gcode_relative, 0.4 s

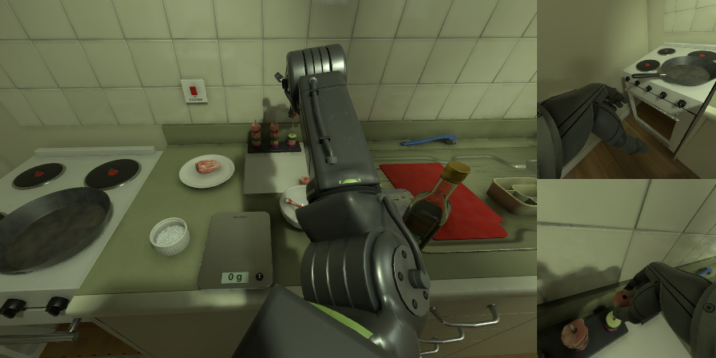R 436 -801 163, 39 -9 -91, -24 -97 0, 17, tips 13 18 104, 12 57 105, 6 38 53, -9 35 47, -18 35 43. L 459 294 211, 9 -46 -88, -98 -18 0, 72, tips 13 3 104, 18 -82 105, 4 -82 105, -11 -82 102, -23 -83 89. Base. Head -58 40. Camera 98 -73 498, 41 -65 -64, -85 -53 0

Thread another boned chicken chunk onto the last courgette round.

T1 G91 G1 X0.2 Y0.7 Z-35.4 A0.0 B0.0 C0.0 S2.3
